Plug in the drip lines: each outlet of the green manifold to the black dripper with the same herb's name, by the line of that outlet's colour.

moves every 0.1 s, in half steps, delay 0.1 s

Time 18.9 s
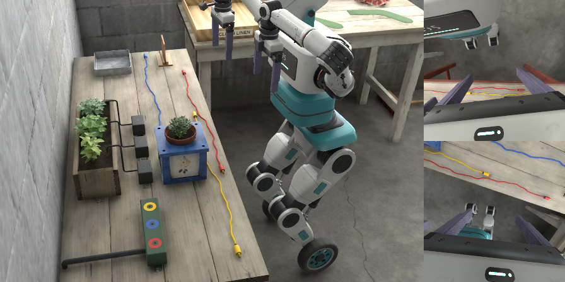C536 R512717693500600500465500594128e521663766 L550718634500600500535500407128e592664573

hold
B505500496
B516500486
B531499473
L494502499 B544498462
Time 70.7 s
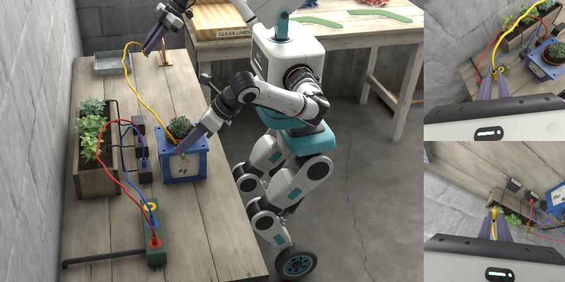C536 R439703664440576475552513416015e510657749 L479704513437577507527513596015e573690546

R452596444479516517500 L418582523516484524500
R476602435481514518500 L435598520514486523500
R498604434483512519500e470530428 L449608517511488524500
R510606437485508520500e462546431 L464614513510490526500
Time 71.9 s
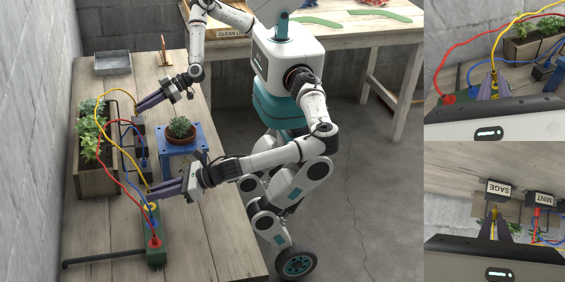C536 R430752640415542469534500406015e493678720 L454752521410542506506499600015e585714541

hold
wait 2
L499500502
hold
hold
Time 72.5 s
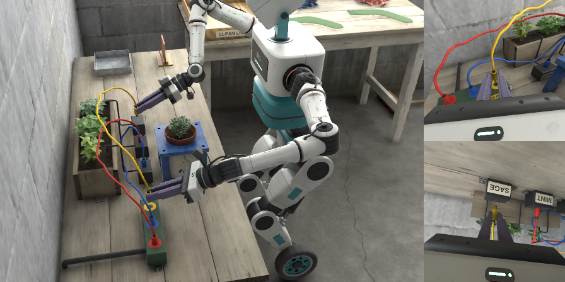C536 R430752640415542469534500406015e493678720 L454752521410542506507499600015e585714541

hold
hold
hold
hold
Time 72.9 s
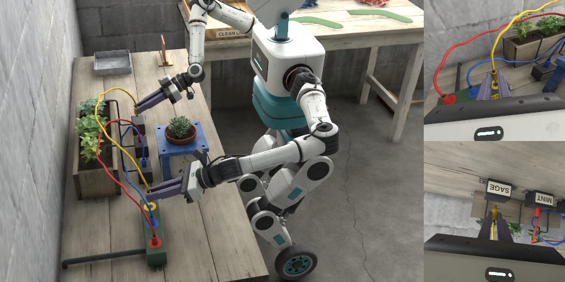C536 R430752640415542469534500406015e493678720 L454752521410542506507499600015e585714541

R499504502 L501504498500500504500
R499510502499500502500 L503510499499500506500
R500516500 L503514497499498506500
R500516500 L501514498
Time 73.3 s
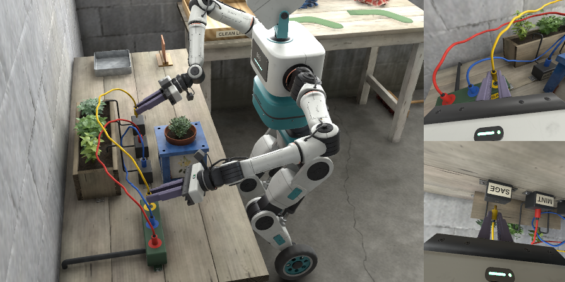C536 R430754640415542469534500406015e492678720 L454754520408540506506500600015e586715541

R500516500 L500516500
R500516500 L500516500
R500520500 L500518500
R502524501 L500520500
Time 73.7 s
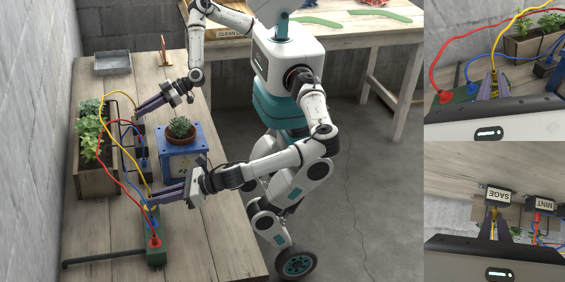C536 R430756640414541469534500406015e491681719 L454757520408539506506500600015e586715541

R500534500502500494500e497510492 L500528500500500496500
R498540499503500493500e497510492 L500536500
R499544502502500490500 L500540500500502491500
R499554502504500486500 L500550500501502487500
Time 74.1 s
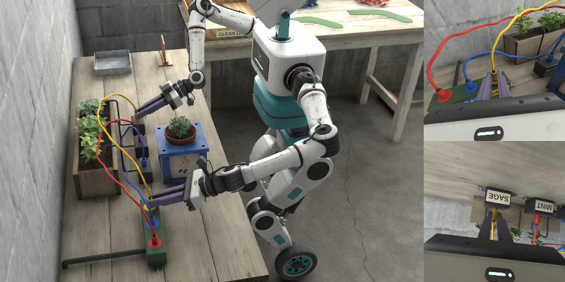C536 R430758640414540469534500406015e491683718 L454759521407538505505501600015e585716541

R500560500506500485500 L501554498502502486500
R500566500507500483500 L503552499
L503554499499502487500
hold
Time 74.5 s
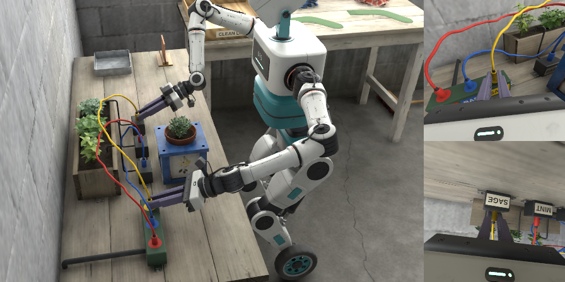C536 R431761641414541469534500406015e490685718 L454760520408539505506500600015e584716541

L503554499
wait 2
R496532500503500493500 L503536499500502491500
R496516500502500496500 L503520499501502494500
R496504500501500498500e504492502 L503506499502502496500
